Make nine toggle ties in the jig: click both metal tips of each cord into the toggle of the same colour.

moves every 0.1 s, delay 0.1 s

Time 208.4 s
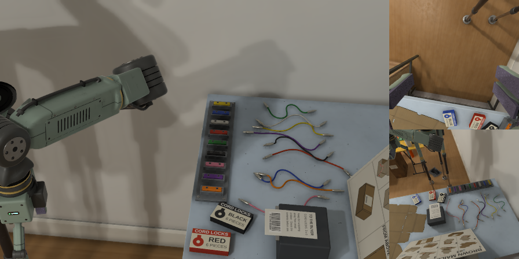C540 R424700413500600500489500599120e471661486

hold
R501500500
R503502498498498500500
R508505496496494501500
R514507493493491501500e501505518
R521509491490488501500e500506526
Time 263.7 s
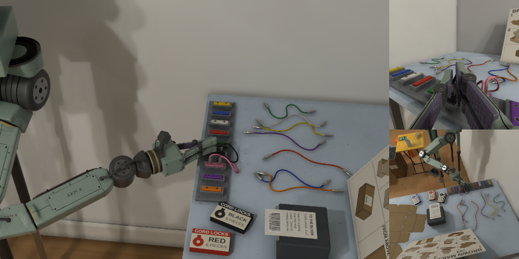C540 R509738524591498541541500409004e374743455

R501508498500500501500
R501513497
R501516496
R502519496
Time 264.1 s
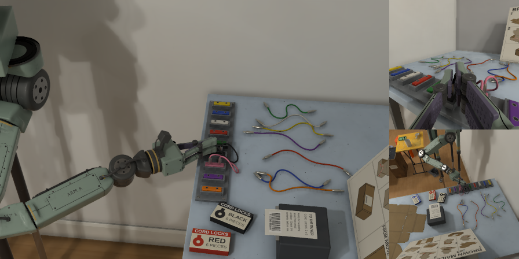C540 R509738524591498541541500409004e374743455

R502520495
hold
hold
R502514498
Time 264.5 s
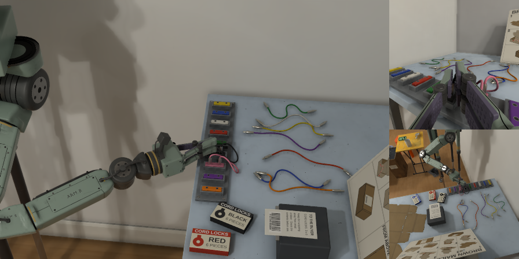C540 R509738524591496542542500409004e374745457

R501509500
R502508500
R503509500
R504511499
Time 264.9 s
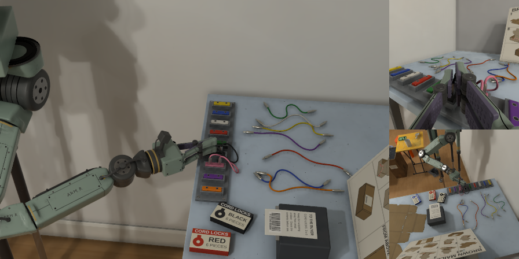C540 R509738524591498541541500409004e374743455

R504513499
R503513497
R502516496
R502517496
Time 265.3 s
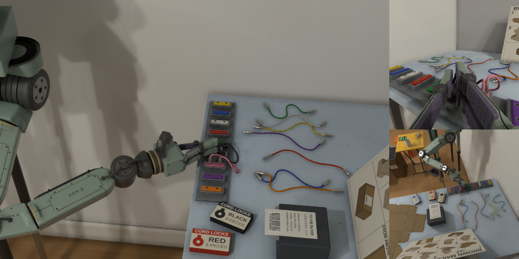C540 R510739524591498542542500409004e375743456

hold
hold
R502509498
R501503499499501504514
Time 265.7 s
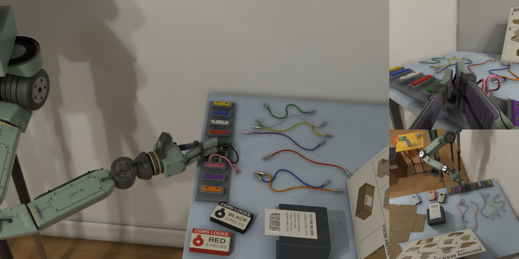C540 R510739524591497542542500409004e375745457

R500502499499501503500
hold
R499502501
hold
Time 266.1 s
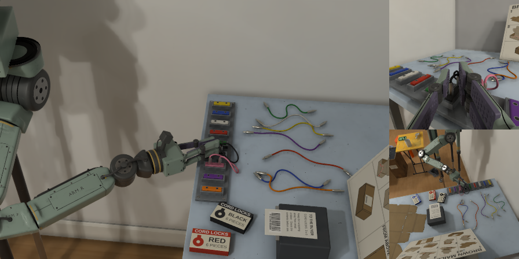C540 R510739524591500541541501409019e375742455

hold
hold
hold
R494497498499500502500
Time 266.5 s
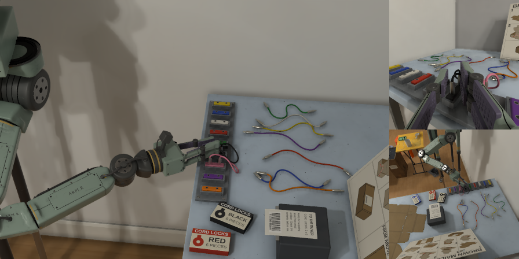C540 R510739524591500541541501409020e375742454

R490493495498500505500
R494485496494500511500e510442473
R501478499490500517500e530412467
R504475503488500521516e541393474
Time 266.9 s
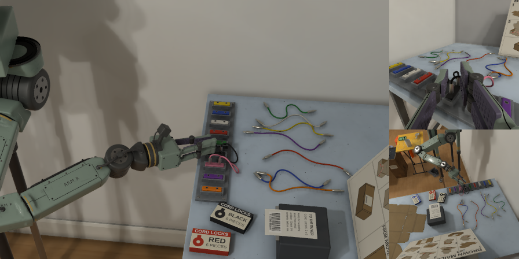C540 R508734523591513540541500409020e376728448

R511478509484502524500e556387489
R520485516480504525500e573397509
R526489521478505527500e583411526
R528493528479504528500e587433540
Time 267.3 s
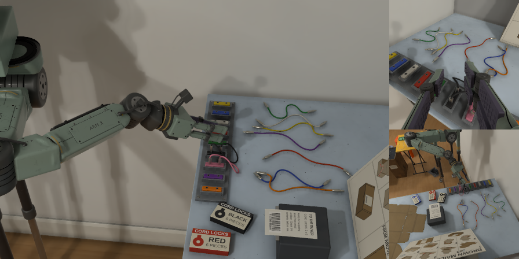C540 R514726527580553528539490408036e400683443

R527495535480503529500e590458550
R526498542483501530500e590483556
R526500548486500532500e590502565
R526503551490499532500e584519571
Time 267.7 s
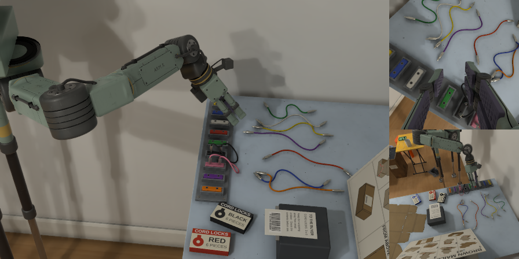C540 R526724543549587506543482411036e438663463

R526507553494497530500e572527575
R525511551497496526500e556524576
R524515546499495519500e540520571
R521515537500495513500
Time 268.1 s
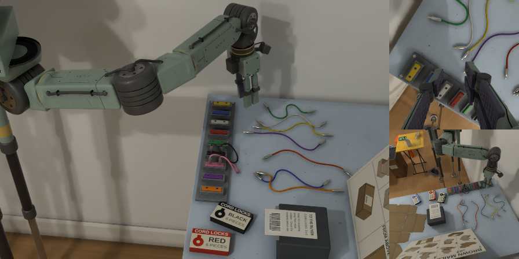C540 R537727565508600500552496415036e468672495

R515513524500497506500
R509510512
R505504504
hold
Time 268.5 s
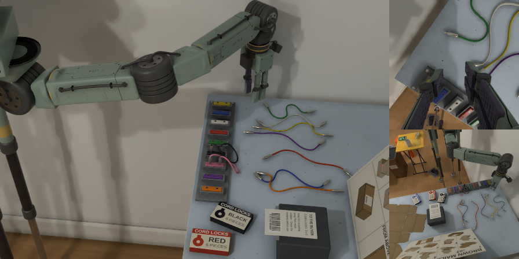C540 R542731575499600500556501417036e476678513

hold
R500501499500500500500
hold
hold
B500499500
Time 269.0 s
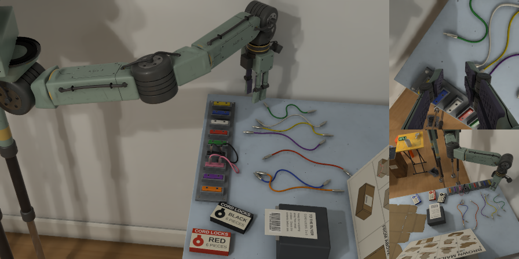C540 R542731574500600500556501417036e476678513

B501494500
B502487500
B502480500
B503473500
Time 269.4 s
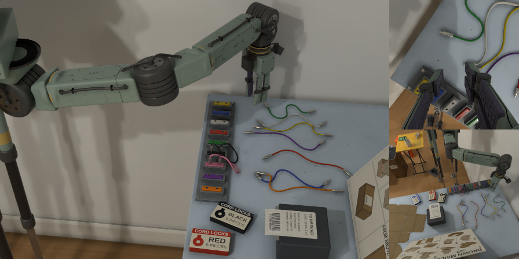C540 R543731571500600500556500417036e477678511

B503468500
B504464500
B504462500
B505460500
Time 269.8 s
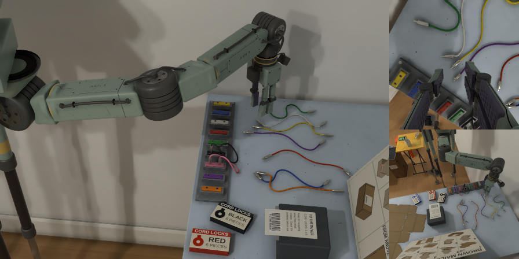C540 R546731557500600500556501417036e480678498

B505459500
B504461500
B504464501
B504469501
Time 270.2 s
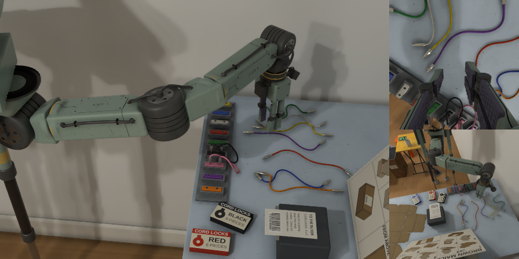C540 R550731540500600501556501417036e483678481

B503473500
B502478500
B501484500
B501492500
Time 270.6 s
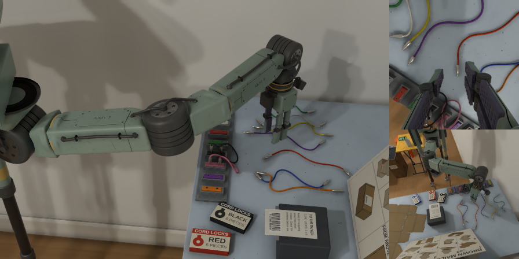C540 R552731529500600501556501417036e486678469

hold
R500500501
hold
hold
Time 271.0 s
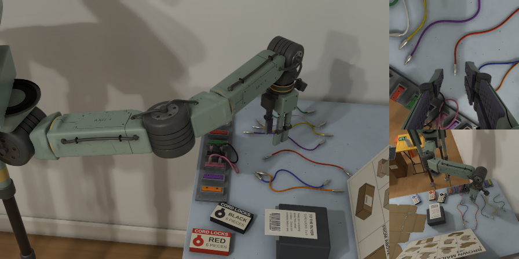C540 R553731529500600500556501417036e487678467

hold
R500519499500504500482
R501538498500508500500
R501541497e502519494
R500531499e501510497
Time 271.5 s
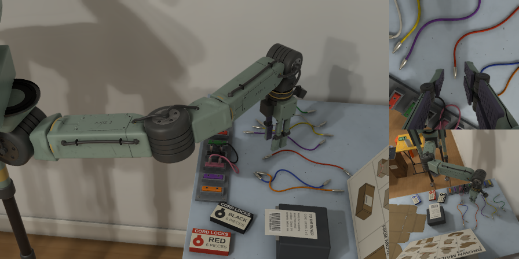C540 R553739528500600500551501414030e487682466

R499517500e500505498
R500509500e501505500
hold
hold
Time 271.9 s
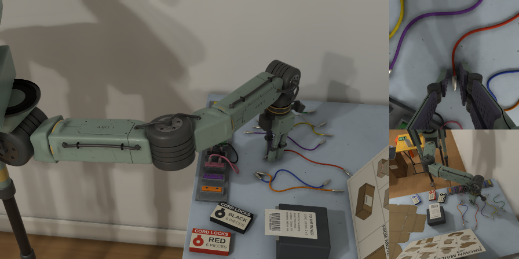C540 R553748528500600500550501413018e487685465

hold
R500502500500500500482
hold
hold
R500502501500500500500
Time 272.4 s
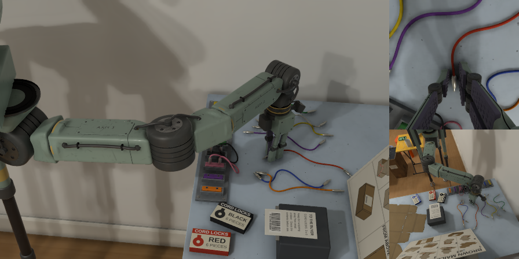C540 R553748528500600500550500413013e488686465

hold
hold
hold
hold
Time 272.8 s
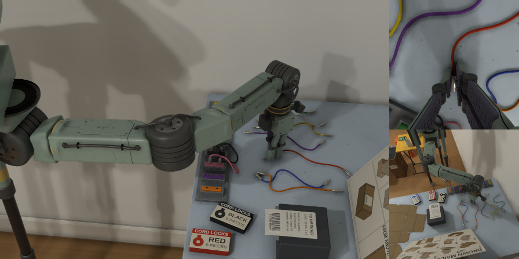C540 R553748528500600500550500413007e488686465

R500495500
R500486500500501499500
R500470500500503492500
R498458500499506484500e489469481
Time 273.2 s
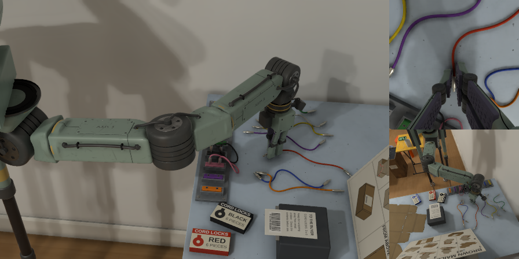C540 R553744528502600500549499413007e487684465

R493457500500508474500
R488463501501508468500
R482472505503507463500e479482463
R475483512507506460500e484495470
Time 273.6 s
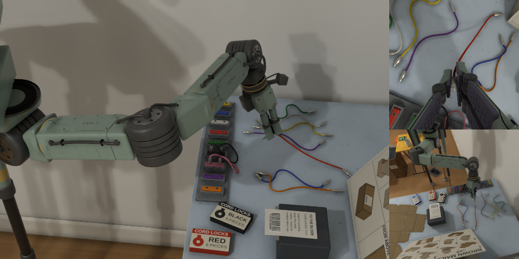C540 R549727528542591498535482408007e480671453

R470491518511504459500e490503479
R467494522514502461500
R466495524516500462500
R463499526519499461500
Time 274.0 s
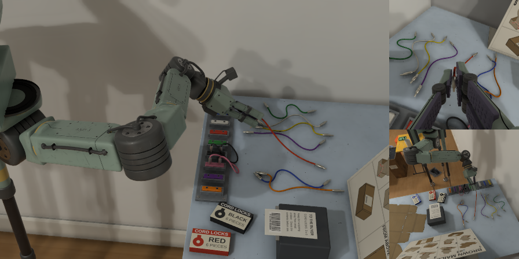C540 R536722536586551507518483403007e475671443

R462503525520499463500
R463513521516499471500
R468528515509500483500
R480533508503501493500
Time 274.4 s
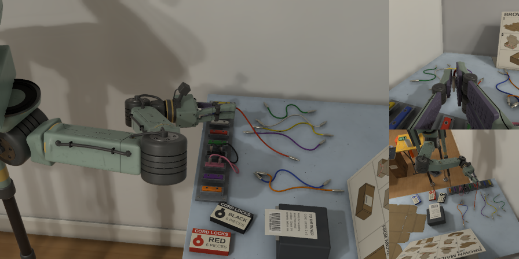C540 R520726545599504516516499401007e484686454

R491526503
R498515500
R500507500500500500500
hold
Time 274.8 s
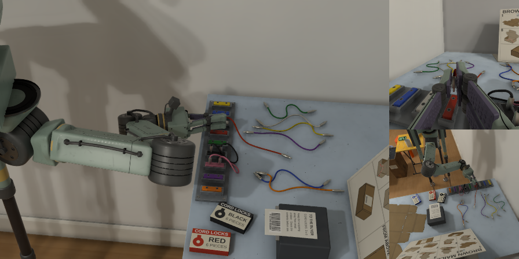C540 R517735546599500515515500401007e487695462

R500500500
hold
hold
hold
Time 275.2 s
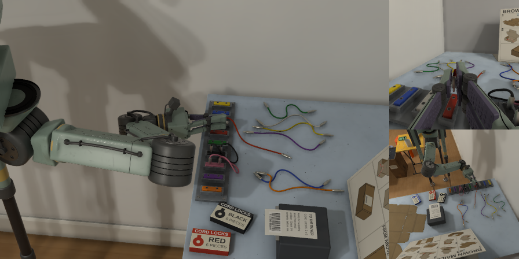C540 R517735546599500515515500401007e487696462

hold
hold
hold
hold
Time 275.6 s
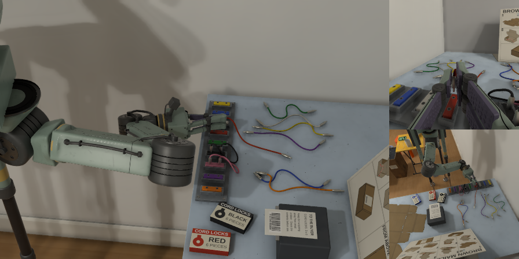C540 R517735546599500515515500401007e487696462

hold
hold
R500505500
R500509500
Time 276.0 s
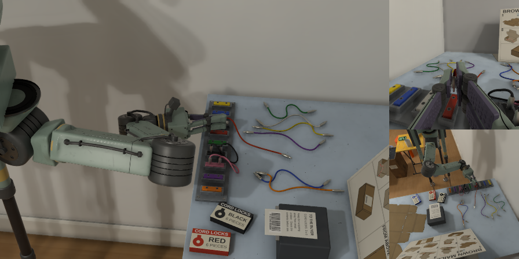C540 R517735546599500515515500401007e487696462

R500510500
R500508500
R499509500
R498511499
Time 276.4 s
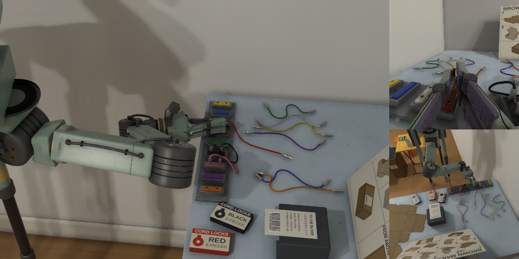C540 R517739546599499515515501401007e488698462

R499513499
R499513499e499512497
Re499509495
hold
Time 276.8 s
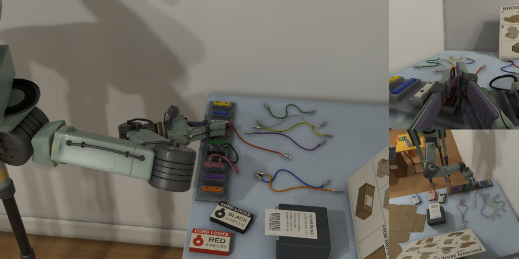C540 R516741546599497515515501401007e488701463

hold
hold
hold
hold
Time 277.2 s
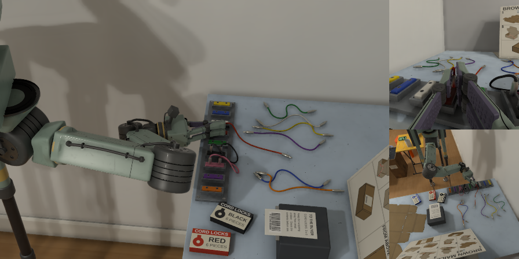C540 R516741546599497516516501401007e488702463

hold
hold
hold
hold
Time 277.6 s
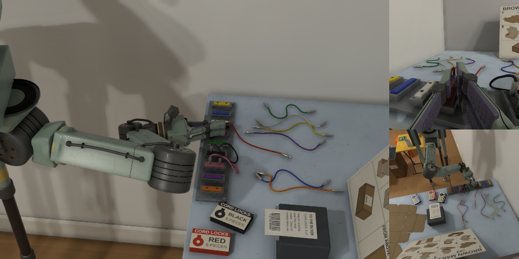C540 R516741546599497516516501401007e488702463

hold
hold
R500505499
R500501499499500503513
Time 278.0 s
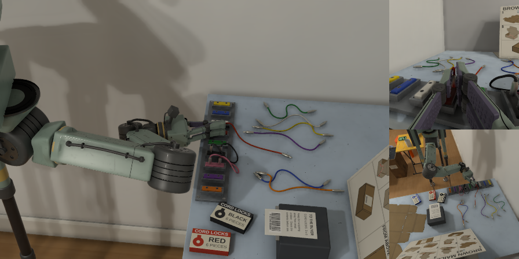C540 R516741546599498516516501401007e488702463

hold
R499500499
hold
hold
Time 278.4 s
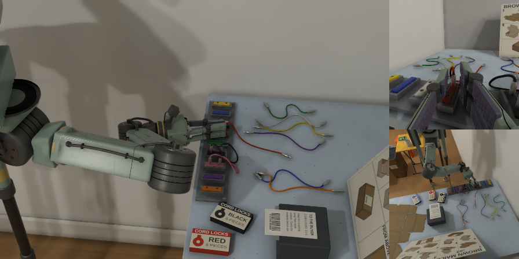C540 R516741546599500516516501401020e487701462

hold
hold
hold
R494497499499500502500
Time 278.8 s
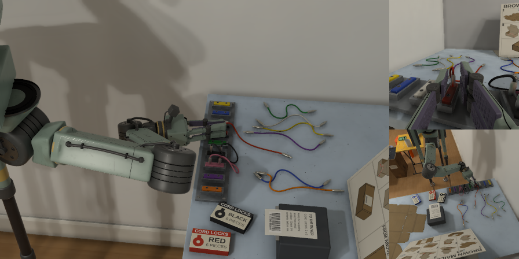C540 R516741546599500516516501401020e487701462

R489491498500500507500
R493480497503501519500
R501472497509504530500
R507474498522509532500
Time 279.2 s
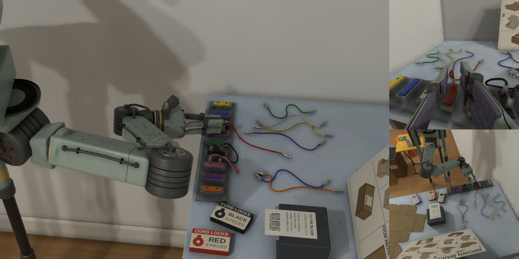C540 R514735545597519514513506401020e486699457

R512482498534516530500
R517490497539523526500
R517493496538527523516
R517496496537530522500e501520514
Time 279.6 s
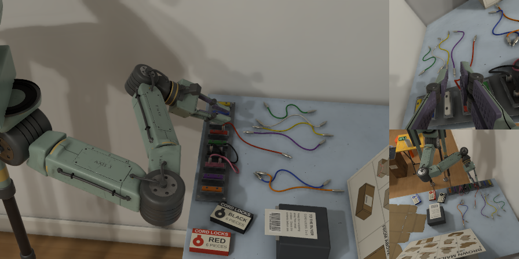C540 R519728544584553509476552418020e482711450

R517497496534532520500e505487507
R517497496532535518500e507468502
R517497496531538518500e506461498
R517498495529539517500e504459499
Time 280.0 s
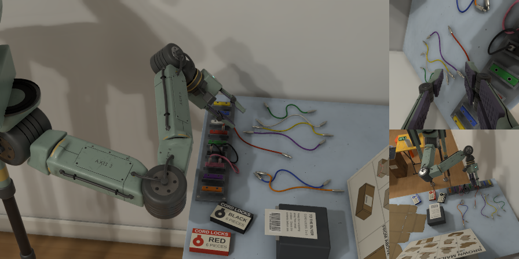C540 R526727542568574503430566474036e484711454

R518498493528542516500e502465499
R518499493526542515500
R519499493524544515500
R519503493522546515500
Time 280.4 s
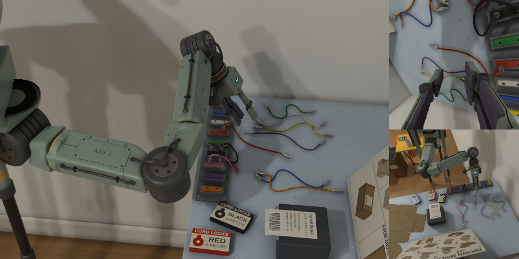C540 R534726539549587500422543546036e485699455

R519502493519546514500
R520502492516547514500e500454500
R522503491514549514500e500450499
R524502488512550513500e502482511
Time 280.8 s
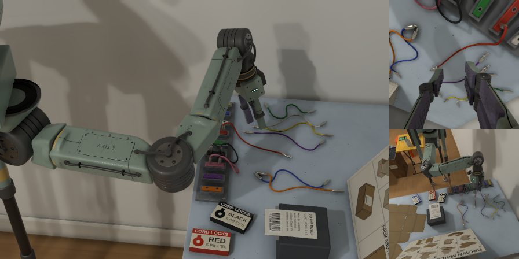C540 R543726536527596497469511594036e487697461

R523510492510548513500e506505522
R526512490507546513500
R525513490505540511500
R521515491502527508500
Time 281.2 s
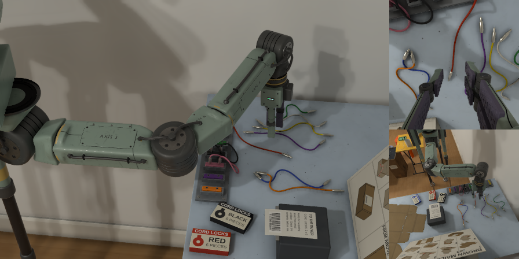C540 R553730532505600500537498593036e489693469

R515512494500513503500
R508506497
R503502499
hold
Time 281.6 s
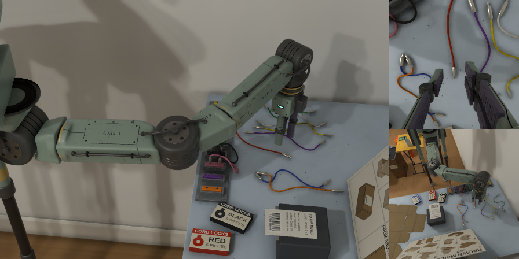C540 R559734530500600500553500585036e490694475

R500500500500500500500
hold
hold
R502513499500503500482
R503527498500506500500
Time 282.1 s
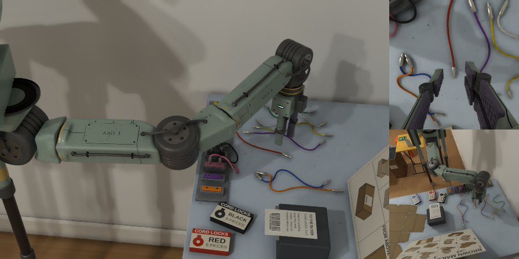C540 R559735530500600500554500584036e490695475

R502532498
R500527499e499513495
R500517500e499505496
R500509500e500504499
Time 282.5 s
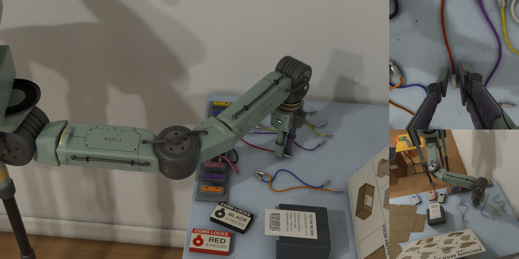C540 R559747529500600500558500582018e490701474

R500503500e499501498
Re499501498
hold
R500502500500500500482
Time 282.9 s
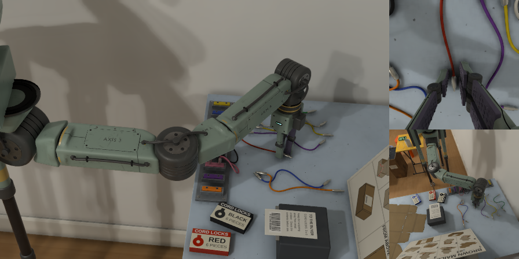C540 R559748529500600500558500582018e490701474

hold
hold
hold
hold
